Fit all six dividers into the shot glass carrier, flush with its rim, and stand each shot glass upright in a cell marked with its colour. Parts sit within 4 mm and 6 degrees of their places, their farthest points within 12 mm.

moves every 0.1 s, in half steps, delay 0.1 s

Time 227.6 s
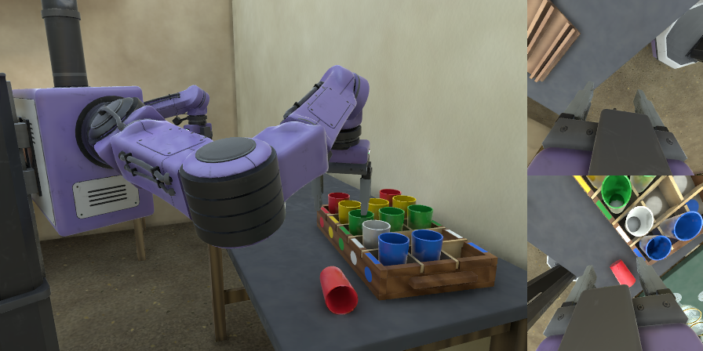C514 R536562417506598518595500468075e493527338 L441569577500600500442500418075e361532561

R483524446525462494500
R483524446526462495500
R482522449525462497500
R484520455520466497500
R486516463516474498500
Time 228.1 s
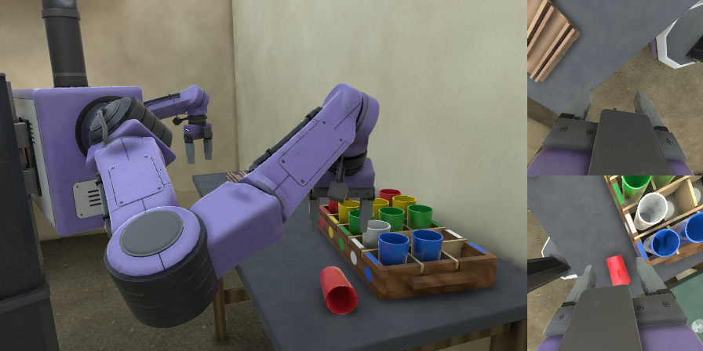C514 R532566406502593536600500494075e477544331 L441569577500600500442500418075e361532561

R491510477512484499500
hold
R499502496
hold
hold
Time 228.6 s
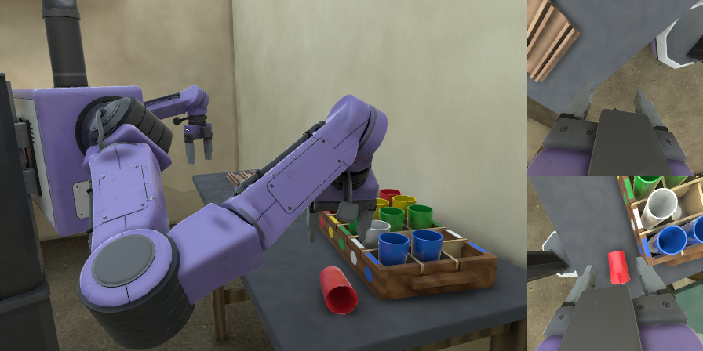C514 R531568402499590543600500503075e470550331 L441569577500600500442500418075e361532561

hold
R499516498
R499536498498500501500
R499566498
R499588498e472542513
R500604497e466552518
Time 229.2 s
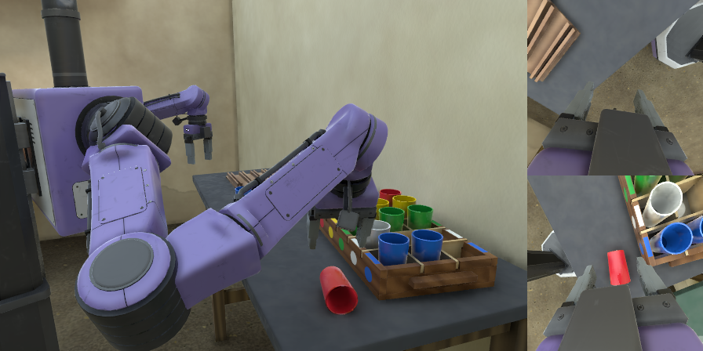C514 R531572402499591542600500503075e469551331 L441569577500600500442500418075e361532561

R499608498
R500596500e471532511
R497576500e480512503
R500548500e490500497
hold
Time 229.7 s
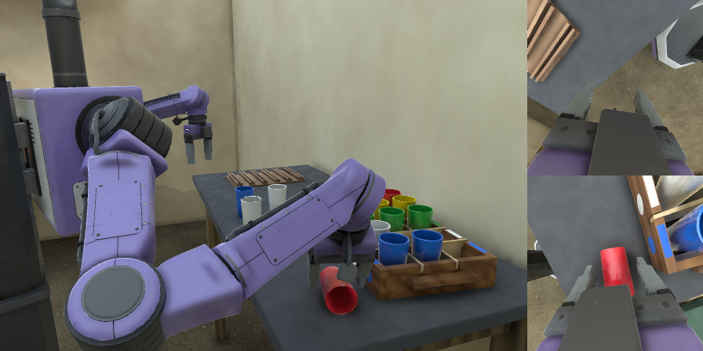C514 R531592402498591542600500504075e463559334 L441569577500600500442500418075e361532561

hold
hold
hold
hold
R499500498500500500471
hold
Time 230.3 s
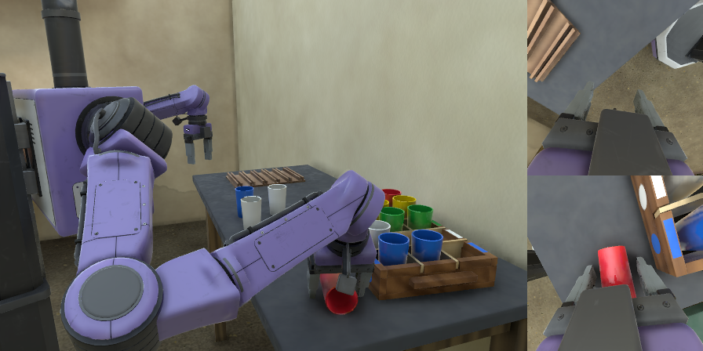C514 R531595402498591542600500503075e462558334 L441569577500600500442500418075e361532561

hold
hold
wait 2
R500486500
R500460500
R501434502496498501500
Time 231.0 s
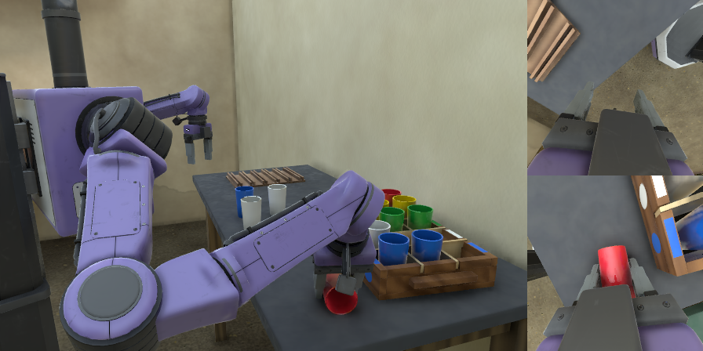C514 R531595402498591542600500503051e462558334 L441569577500600500442500418075e361532561

R500416503487496499500e542450486
R499424506477492499500
R499452506466488498500
R499482506458484496500
R499500506452482495500
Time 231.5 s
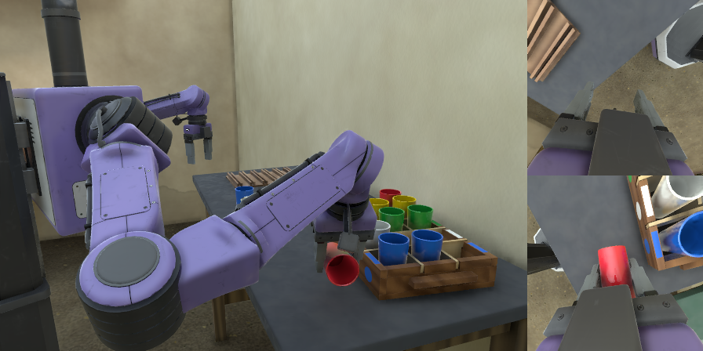C514 R531582402498595532600500507051e470549331 L441569577500600500442500418075e361532561

R499506506451482494500
R500508507451482491500
R500508507451484491500
R502506506453484490500
R502506506452484488500
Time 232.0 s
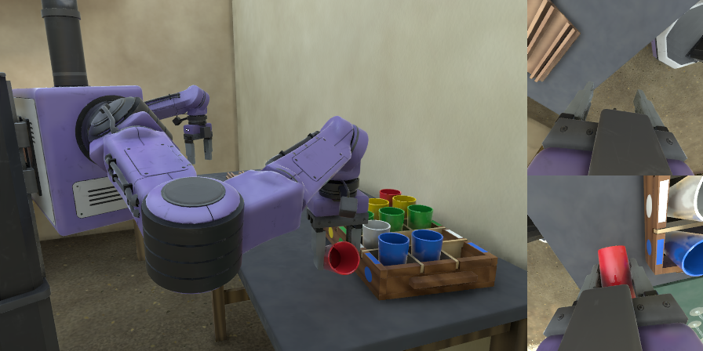C514 R531582403500600500598500518051e485535333 L441569577500600500442500418075e361532561

R505504506452482488500
R503504508452482485500
R504502509452482485500
R504502509454482484500
R506502508454482484500
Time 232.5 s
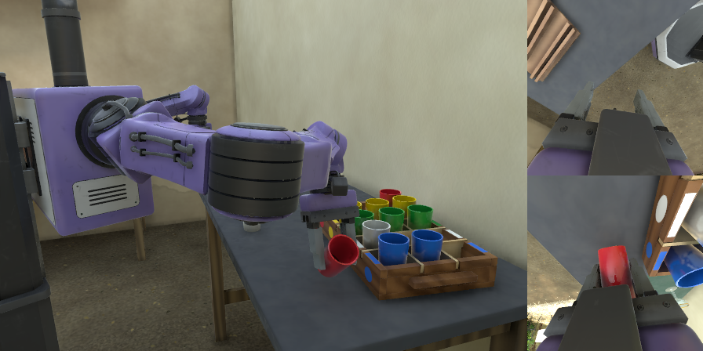C514 R532584405510594468595500530051e500522343 L441569577500600500442500418075e361532561

R506500508454484482500
R506500508454484482500
R505498511456484480500
R507498512456482480500
R507498512455482479500
